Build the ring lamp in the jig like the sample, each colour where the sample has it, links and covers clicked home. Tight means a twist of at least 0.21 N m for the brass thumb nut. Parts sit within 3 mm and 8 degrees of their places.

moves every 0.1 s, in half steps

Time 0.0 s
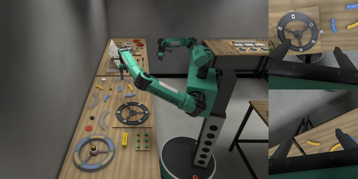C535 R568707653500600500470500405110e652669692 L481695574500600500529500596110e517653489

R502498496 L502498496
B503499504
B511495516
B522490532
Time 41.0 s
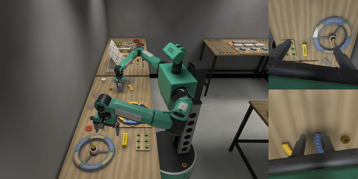C535 R465760625500600500400500497039e516691699 L463694418500600500402500522110e553662407

R492500601502480501500
R494506583500488500500
R497512556
R499514530
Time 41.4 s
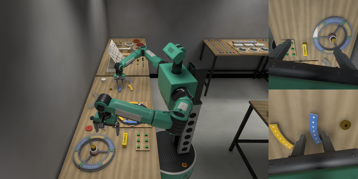C535 R464762640500600499401500490039e529695706 L463694418500600500402500522110e553662407

hold
hold
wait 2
R502498501
hold
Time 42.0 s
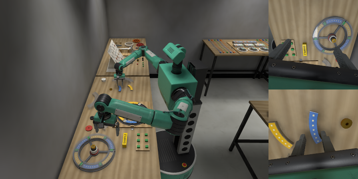C535 R464762641500600500401500490039e529695707 L463694418500600500402500522110e553662407

R503498499
hold
hold
hold
R500518500e493496497
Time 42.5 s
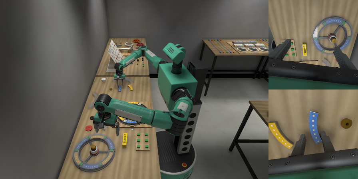C535 R464762641500600500401500490039e529695707 L463694418500600500402500522110e553662407

R500536500e489500495
R502542501e489502495
R502538501
R502528501
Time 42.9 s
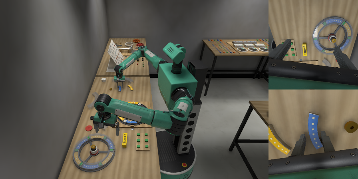C535 R464770641500600500401500490039e528695706 L463694418500600500402500522110e553662407

R502520501
hold
hold
R502498501
hold
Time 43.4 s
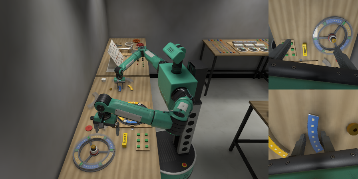C535 R464773641500600500401500490039e528696706 L463694418500600500402500522110e553662407

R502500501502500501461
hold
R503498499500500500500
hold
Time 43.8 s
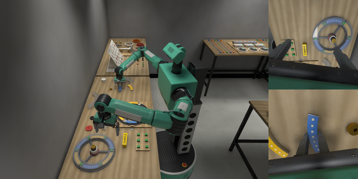C535 R464773641500600500401500490023e527696706 L463694418500600500402500522110e553662407

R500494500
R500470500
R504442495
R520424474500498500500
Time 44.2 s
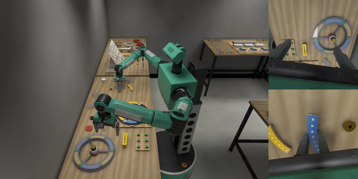C535 R464766640500600500401500490023e528695706 L463694418500600500402500522110e553662407

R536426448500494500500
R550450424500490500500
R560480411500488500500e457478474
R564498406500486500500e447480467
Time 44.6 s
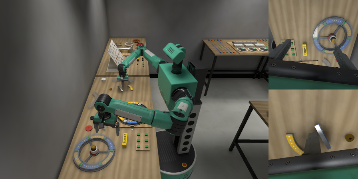C535 R474757624499600501402499483000e524692704 L463694418500600500402500522110e553662407

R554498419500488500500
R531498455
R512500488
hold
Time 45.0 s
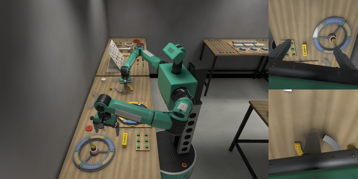C535 R480757615499600501402499479000e517690700 L463694418500600500402500522110e553662407

R501500503498500499500
hold
hold
R498498504500500500538
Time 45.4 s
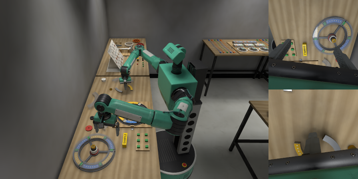C535 R479758615499600500402499479000e518690700 L463694418500600500402500522110e553662407

R479498521500494500500
R455498541500488500500
R434500560500478500500
R420500571500470500500
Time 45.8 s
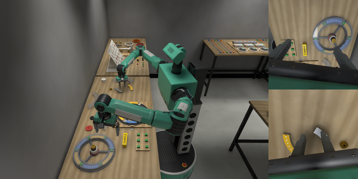C535 R469758625500600500405500468038e520691702 L463694418500600500402500522110e553662407

R416504574500468500500
R420510569500470500500
R446522548501480503500e492500494
R471530524501490503500
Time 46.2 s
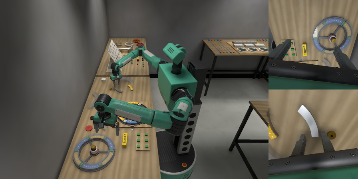C535 R455761637500600500413500452038e521693702 L463694418500600500402500522110e553662407

R491522509
R499508502
hold
hold
hold
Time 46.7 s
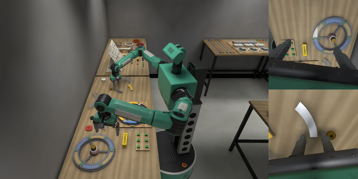C535 R454763638499600500413500451038e521693702 L463694418500600500402500522110e553662407

R502518501
R501536503
R503542503
R503534503
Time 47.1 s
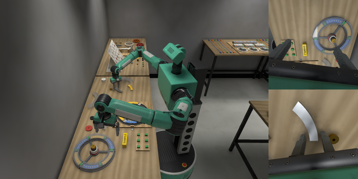C535 R454770638500600500413500451038e520694702 L463694418500600500402500522110e553662407

R501526503
R502520501
R502510501
hold
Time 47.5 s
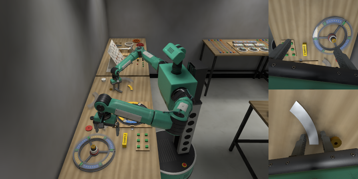C535 R454774639499600500413500451038e520696701 L463694418500600500402500522110e553662407

hold
hold
R503498499500500500462 L502498501500500500460
L502498501500500500460
L502498501500500500460
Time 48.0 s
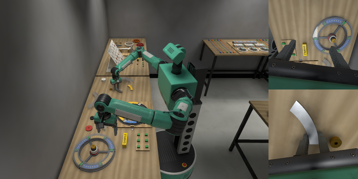C535 R454774639500600500413500451023e520696701 L463694418500600500402500522076e553662407

R502498501 L504498500500500500462
hold
hold
R502482501 L502502514502500501500
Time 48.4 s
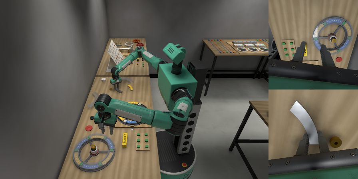C535 R454774639499600500413500451023e520696702 L463694418500600500402500522038e553662407

R500454500 L503510541504500502500
R502422496496502498500 L505520572512500503500
R503400488492502499500e509476504 L507524597524498504500
R506394468482504496500e503474499 L508528613537496506500
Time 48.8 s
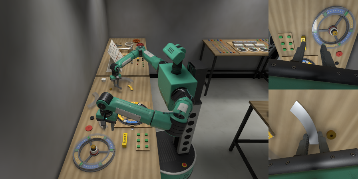C535 R454760638500600498412499452023e522693703 L464698431498600509402497521038e553664406

R507400440468508494500 L508526618550496507500
R512420411452512489500 L506526619558496508500e510540483
R513442389441512484500 L505524621560494507500e513542482
R516458378436514482500 L505522621560494507500e510546483
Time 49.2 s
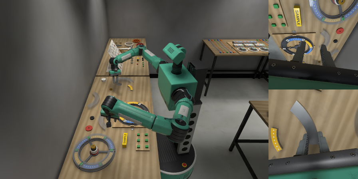C535 R456743621505594468409491459023e522691702 L465704456493590544402485514038e555672402

R515466373434514481500 L507522621562496508500e507550484
R515466373435512479500 L506520619562496508500e504552486
R515466373435512479500 L507518615561496506500e499554488
R515466375434512477500 L507516615561496506500e493556492
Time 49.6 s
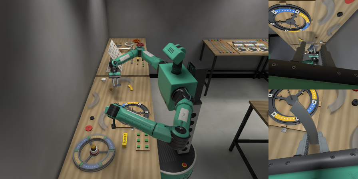C535 R458736595512569429405488473023e518694700 L466708480488564576403477504038e557682399

R514464377435510475500 L506516614563498506500
R513464379435508475500 L506514613560498507500
R513462379435506475500 L505514612561498506500
R515466384443504476500e447568452 L504512609557498506500
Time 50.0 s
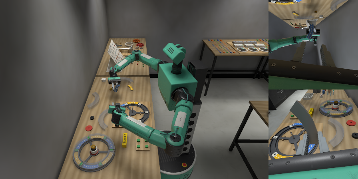C535 R460728570516527405402494482023e510704695 L467712504485526595404475492038e552696399

R513468388452504480500 L502512608549498504500e448580523
R514472401466502487500 L498508607533498504500e436568535
R512482424482502492500 L494506607519498502500e428550542
R508490453 L493504593508500501500
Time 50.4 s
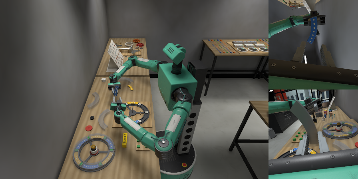C535 R462722550516501401401500484023e500715685 L466714526484501599404476485038e540709406

R506496481498500499500 L494500572
L496498544
L500498520
R503498499
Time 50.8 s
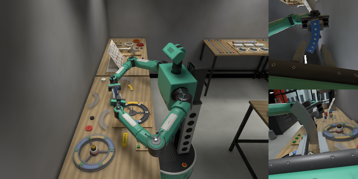C535 R462722547516500401401500484023e498715683 L465714537484500599404476485038e533711411

hold
hold
hold
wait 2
L501500498
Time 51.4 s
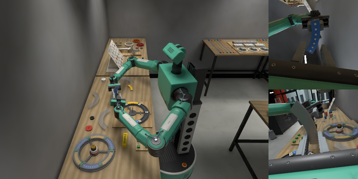C535 R462722547516500401401500484023e498715683 L465714537484500599404476485038e533711411

hold
hold
hold
L496500518501500498500
L490504533502500496500
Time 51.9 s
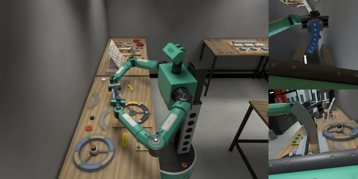C535 R462722547516500401401500484023e498715683 L465715537484500599404476485038e532712411

L487504538
L491502531
L497498525
L501498518
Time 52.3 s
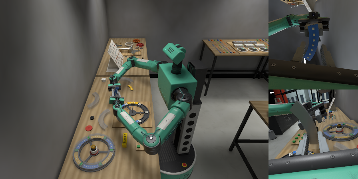C535 R462722547516500401401500484023e498715683 L462716544484500599404477485038e527713416

L502498510
hold
hold
L503498499500500500462
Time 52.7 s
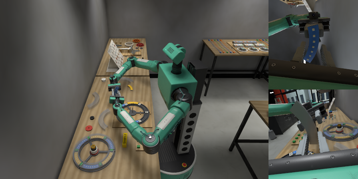C535 R462722547516500401401500484023e498715683 L462716546484500599404477485038e526713416

hold
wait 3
R503498499499500502500
hold
hold
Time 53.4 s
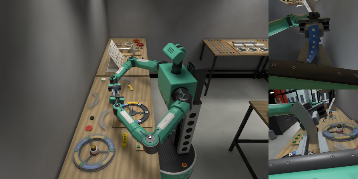C535 R462722547516500401401500484023e498715683 L462716546484500599404477485023e526713416

R502498501500500500515
hold
hold
hold
R503498503
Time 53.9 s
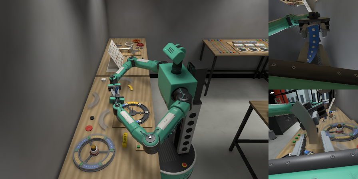C535 R462722547516500401401500484038e498715683 L462716546484500599404477485023e526713416

R497498525
R493500554
R492502582505500502500 L510502502490500507500
R495506599513500506500 L519508506480500515500
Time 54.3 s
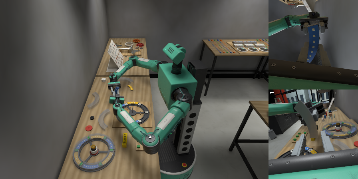C535 R461723557516501401401500484038e504714689 L463716546484502599404476485023e526712416

R505512605528500510500 L527516508462504531500
R516522606542498514500 L533522508446508542500e487366509
R528528603554496518500 L540524509439514547500e488338521
R537536602562496519500 L542526508439518547500e493334536
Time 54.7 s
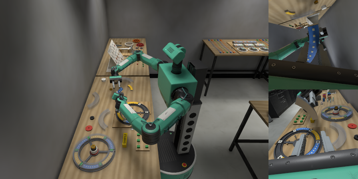C535 R464727579515529406402496483038e517703700 L469720548485529594414448503023e524688417

R544538603565496521500 L545528507440524545500
R545536604565494521500e557466530 L546526505443530544500
R545536604566494519500 L549526504444534543500
R545534604566492519500 L549526504447538540500
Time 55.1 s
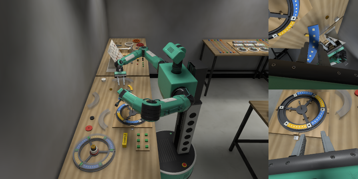C535 R473735600511570429403492477038e531697707 L478726549488561579439433542023e524657429

R546534606567490517500 L552526506449542536500
R546532606565490516500 L552524506450544532500
R546530608566490514500 L552524506452548529500
R546526608564490514500 L553522504454550525500
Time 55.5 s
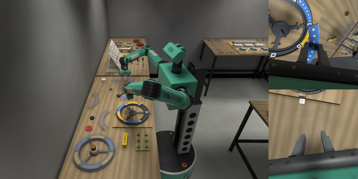C535 R482742623505595468405494468038e540696711 L488731551491582556475444579023e525638447

R544524603554492511500 L553522504457552522500e499458576
R543522594542494508500 L550520505461554520500e498468574
R537516574526494505500 L552520506464556517500e490480566
R528510550513496501500 L552518506466558513500e485486561
